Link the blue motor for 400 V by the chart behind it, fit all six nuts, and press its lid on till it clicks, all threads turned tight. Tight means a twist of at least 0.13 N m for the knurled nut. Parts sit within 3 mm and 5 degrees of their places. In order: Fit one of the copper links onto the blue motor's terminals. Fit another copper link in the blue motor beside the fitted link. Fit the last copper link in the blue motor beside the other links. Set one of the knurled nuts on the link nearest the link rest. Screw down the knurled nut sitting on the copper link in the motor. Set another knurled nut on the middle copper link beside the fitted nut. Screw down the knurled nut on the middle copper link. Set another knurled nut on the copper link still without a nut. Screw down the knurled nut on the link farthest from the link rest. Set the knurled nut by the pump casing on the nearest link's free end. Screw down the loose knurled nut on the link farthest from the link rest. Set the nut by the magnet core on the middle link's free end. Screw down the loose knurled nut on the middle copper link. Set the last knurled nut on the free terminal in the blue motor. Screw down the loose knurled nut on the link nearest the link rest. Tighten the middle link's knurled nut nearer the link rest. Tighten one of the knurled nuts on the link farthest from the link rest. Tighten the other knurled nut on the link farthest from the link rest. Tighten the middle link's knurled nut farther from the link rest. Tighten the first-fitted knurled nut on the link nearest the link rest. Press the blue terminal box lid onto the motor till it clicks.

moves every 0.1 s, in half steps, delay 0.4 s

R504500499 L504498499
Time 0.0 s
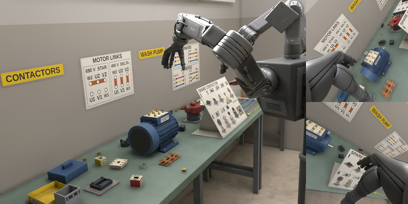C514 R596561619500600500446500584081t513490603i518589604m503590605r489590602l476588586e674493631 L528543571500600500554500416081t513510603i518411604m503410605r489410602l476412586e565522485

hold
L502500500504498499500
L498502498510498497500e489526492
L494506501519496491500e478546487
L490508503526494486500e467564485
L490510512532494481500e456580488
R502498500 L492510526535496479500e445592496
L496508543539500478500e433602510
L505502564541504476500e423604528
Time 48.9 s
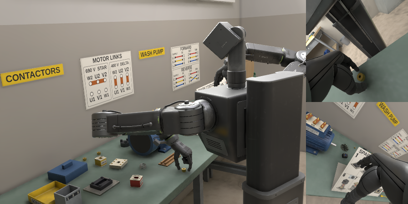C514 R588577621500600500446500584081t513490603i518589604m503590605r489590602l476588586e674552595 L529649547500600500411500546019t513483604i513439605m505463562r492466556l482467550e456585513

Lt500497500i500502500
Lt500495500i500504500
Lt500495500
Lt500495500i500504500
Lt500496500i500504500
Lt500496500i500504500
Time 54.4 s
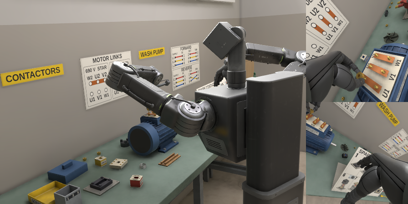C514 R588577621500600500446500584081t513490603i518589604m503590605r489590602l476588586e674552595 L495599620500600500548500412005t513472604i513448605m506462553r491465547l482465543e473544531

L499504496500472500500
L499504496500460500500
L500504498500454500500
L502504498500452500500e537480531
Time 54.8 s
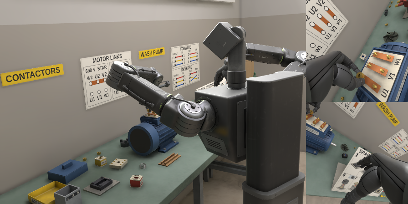C514 R588577621500600500446500584081t513490603i518589604m503590605r489590602l476588586e674552595 L494601620500600500549500413005t514472604i513448605m506462553r491464547l482465543e473544531

L502504498500450500500e547472531
L502502498500450500500e555464530
L502502498500450502500e557468532
L502502498500452502500
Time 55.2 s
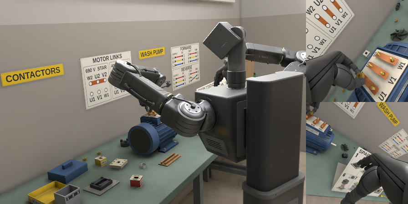C514 R588577621500600500446500584081t513490603i518589604m503590605r489590602l476588586e674552595 L494602620500600500568499427005t513472604i513448605m506462553r491464547l482465543e477542535

L501502496500452502500
L499502496500464500500e530498524
L499502496500478500500t506488496
hold
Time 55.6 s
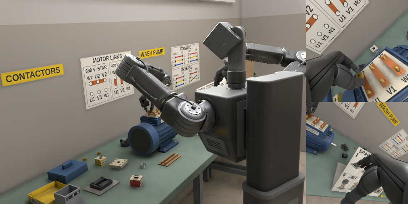C514 R588577621500600500446500584081t513490603i518589604m503590605r489590602l476588586e674552595 L495602620500600500586500448005t511472604i514447605m506462553r491464547l482465543e485537540

hold
hold
Lt507489496
L500502500500516500500
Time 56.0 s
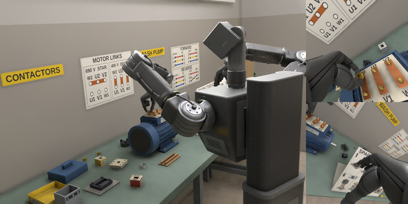C514 R588577621500600500446500584081t513490603i518589604m503590605r489590602l476588586e674552595 L495602620500600500593500463005t510472604i514447605m506462553r491464547l482465543e489536543

L500502498500556500500
L500502498500598498500e433508443
L500500498500626498500i501512497
L500500498500638498500
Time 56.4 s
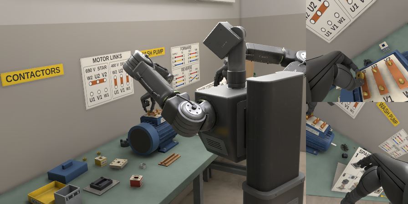C514 R588577621500600500446500584081t513490603i518589604m503590605r489590602l476588586e674552595 L495602620500600500592500462005t512472604i514447605m506462553r491464547l482465543e489536543

L500500498502640500500e416554436
L500500498504640499500t501489497
L500500498504640499500
L498500500504640499500t499490497i502513495
